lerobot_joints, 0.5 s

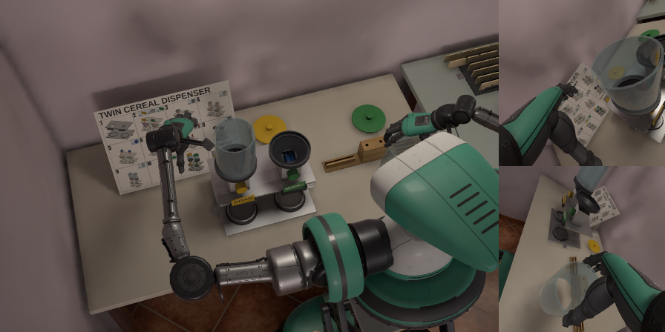R joints 26 74 -25 132 88 -62 -16, 368 -181 995, -1 1 -100, 49 87 0, 96, tips 16 -15 122, 21 107 124, 4 106 125, -13 102 122, -28 98 106. L joints -12 92 30 97 104 -68 -18, 469 441 1125, 0 1 -100, -90 43 0, 96, tips 15 26 115, 21 -120 115, 4 -120 116, -12 -121 113, -28 -116 93. Torso joints 302. Base. Camera -394 487 2464, 49 -12 -86, -28 -96 -2
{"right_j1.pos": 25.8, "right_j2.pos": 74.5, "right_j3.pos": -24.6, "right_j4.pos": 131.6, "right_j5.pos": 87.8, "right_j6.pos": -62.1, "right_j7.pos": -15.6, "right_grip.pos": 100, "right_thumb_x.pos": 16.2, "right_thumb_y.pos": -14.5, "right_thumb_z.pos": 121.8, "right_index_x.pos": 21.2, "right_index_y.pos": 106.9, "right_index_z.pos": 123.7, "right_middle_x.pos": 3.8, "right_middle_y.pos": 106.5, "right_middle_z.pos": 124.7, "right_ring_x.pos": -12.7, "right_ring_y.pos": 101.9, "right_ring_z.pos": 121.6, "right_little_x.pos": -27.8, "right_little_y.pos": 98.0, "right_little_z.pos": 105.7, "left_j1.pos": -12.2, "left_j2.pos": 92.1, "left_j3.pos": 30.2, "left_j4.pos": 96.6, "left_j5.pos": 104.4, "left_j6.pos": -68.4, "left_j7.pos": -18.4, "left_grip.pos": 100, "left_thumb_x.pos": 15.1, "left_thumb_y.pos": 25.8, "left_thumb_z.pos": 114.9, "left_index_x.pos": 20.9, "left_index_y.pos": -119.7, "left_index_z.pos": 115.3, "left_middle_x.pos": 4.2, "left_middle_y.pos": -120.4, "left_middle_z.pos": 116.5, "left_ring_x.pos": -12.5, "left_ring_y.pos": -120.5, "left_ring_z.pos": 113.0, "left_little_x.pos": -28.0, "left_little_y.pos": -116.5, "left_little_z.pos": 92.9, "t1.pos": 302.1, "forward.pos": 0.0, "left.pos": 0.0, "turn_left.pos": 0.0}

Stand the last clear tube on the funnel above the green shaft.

{"right_j1.pos": 52.1, "right_j2.pos": 51.5, "right_j3.pos": -32.6, "right_j4.pos": 127.0, "right_j5.pos": 84.1, "right_j6.pos": -83.7, "right_j7.pos": -2.1, "right_grip.pos": 95, "right_thumb_x.pos": 11.2, "right_thumb_y.pos": -0.5, "right_thumb_z.pos": 122.8, "right_index_x.pos": 21.0, "right_index_y.pos": 91.8, "right_index_z.pos": 127.7, "right_middle_x.pos": 3.9, "right_middle_y.pos": 96.8, "right_middle_z.pos": 125.9, "right_ring_x.pos": -11.7, "right_ring_y.pos": 97.9, "right_ring_z.pos": 122.6, "right_little_x.pos": -28.1, "right_little_y.pos": 100.1, "right_little_z.pos": 104.9, "left_j1.pos": -12.2, "left_j2.pos": 92.0, "left_j3.pos": 30.2, "left_j4.pos": 96.6, "left_j5.pos": 104.4, "left_j6.pos": -68.4, "left_j7.pos": -18.4, "left_grip.pos": 100, "left_thumb_x.pos": 15.0, "left_thumb_y.pos": 26.0, "left_thumb_z.pos": 114.7, "left_index_x.pos": 20.9, "left_index_y.pos": -119.6, "left_index_z.pos": 115.4, "left_middle_x.pos": 4.3, "left_middle_y.pos": -120.4, "left_middle_z.pos": 116.1, "left_ring_x.pos": -12.4, "left_ring_y.pos": -120.6, "left_ring_z.pos": 113.0, "left_little_x.pos": -28.1, "left_little_y.pos": -117.4, "left_little_z.pos": 92.4, "t1.pos": 302.2, "forward.pos": 0.0, "left.pos": 0.0, "turn_left.pos": 0.0}
